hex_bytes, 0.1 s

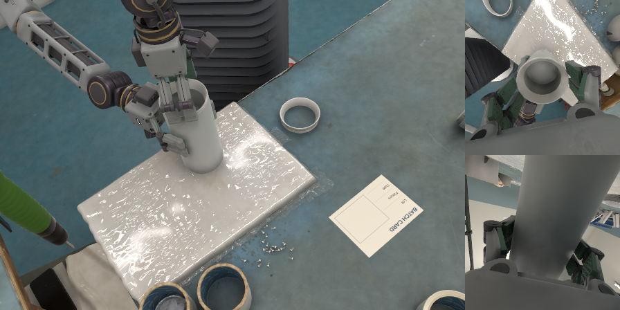R -149 630 473, 85 -1 -53, 53 0 85, 89. L -156 537 477, 0 100 0, 8 0 -100, 88. Camera 742, -10 84 54, 99 12 0

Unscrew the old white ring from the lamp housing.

8008008008008008004B98008008008028016024B3
